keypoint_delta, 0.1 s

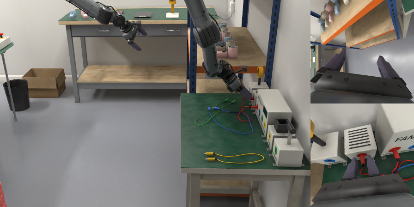R 456 774 1725, 71 71 -5, -6 0 -100, 30. L -91 576 2077, 57 71 42, -33 66 -68, 94. Base. Camera 833, -1 42 91, 100 2 0

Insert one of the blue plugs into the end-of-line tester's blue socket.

R489485498499500505501500505 L500500500
